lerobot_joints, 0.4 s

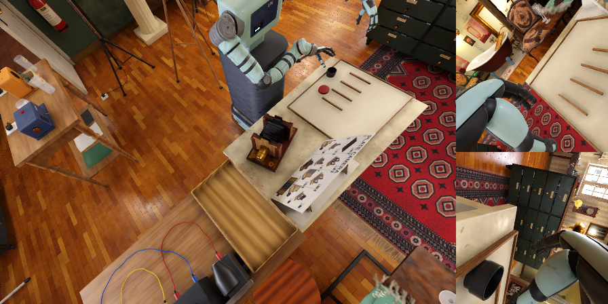R joints 54 3 -76 93 10 -61 7, 392 220 86, 81 15 -57, -18 98 0, 81, tips 13 -10 103, 20 88 105, 6 89 105. L joints 78 104 -74 127 87 -53 58, 460 335 250, 0 0 -100, -98 17 0, 56, tips 13 -4 104, 20 -74 105, 5 -73 105. Torso joints 214. Base. Camera 859 -707 1037, -43 13 -89, 64 74 -20
{"right_j1.pos": 54.2, "right_j2.pos": 2.9, "right_j3.pos": -76.0, "right_j4.pos": 93.4, "right_j5.pos": 10.3, "right_j6.pos": -60.9, "right_j7.pos": 6.7, "right_grip.pos": 100, "right_thumb_x.pos": 12.7, "right_thumb_y.pos": -10.2, "right_thumb_z.pos": 103.3, "right_index_x.pos": 19.7, "right_index_y.pos": 87.6, "right_index_z.pos": 104.7, "right_middle_x.pos": 5.6, "right_middle_y.pos": 89.3, "right_middle_z.pos": 105.3, "left_j1.pos": 77.6, "left_j2.pos": 104.3, "left_j3.pos": -73.8, "left_j4.pos": 127.4, "left_j5.pos": 87.1, "left_j6.pos": -53.3, "left_j7.pos": 58.3, "left_grip.pos": 70, "left_thumb_x.pos": 12.9, "left_thumb_y.pos": -4.5, "left_thumb_z.pos": 104.4, "left_index_x.pos": 20.0, "left_index_y.pos": -73.7, "left_index_z.pos": 105.3, "left_middle_x.pos": 5.1, "left_middle_y.pos": -73.3, "left_middle_z.pos": 105.2, "t1.pos": 214.3, "forward.pos": 0.0, "left.pos": 0.0, "turn_left.pos": 0.0}

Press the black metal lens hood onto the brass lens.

{"right_j1.pos": 54.6, "right_j2.pos": 5.8, "right_j3.pos": -75.3, "right_j4.pos": 95.7, "right_j5.pos": 12.2, "right_j6.pos": -60.3, "right_j7.pos": 5.9, "right_grip.pos": 91, "right_thumb_x.pos": 12.8, "right_thumb_y.pos": -4.1, "right_thumb_z.pos": 104.7, "right_index_x.pos": 19.8, "right_index_y.pos": 82.0, "right_index_z.pos": 105.3, "right_middle_x.pos": 5.5, "right_middle_y.pos": 81.7, "right_middle_z.pos": 105.2, "left_j1.pos": 77.6, "left_j2.pos": 104.3, "left_j3.pos": -73.8, "left_j4.pos": 127.4, "left_j5.pos": 87.1, "left_j6.pos": -53.2, "left_j7.pos": 58.2, "left_grip.pos": 70, "left_thumb_x.pos": 13.0, "left_thumb_y.pos": -4.6, "left_thumb_z.pos": 104.4, "left_index_x.pos": 20.0, "left_index_y.pos": -73.0, "left_index_z.pos": 105.3, "left_middle_x.pos": 5.2, "left_middle_y.pos": -73.5, "left_middle_z.pos": 105.3, "t1.pos": 214.2, "forward.pos": 0.0, "left.pos": 0.1, "turn_left.pos": 0.0}
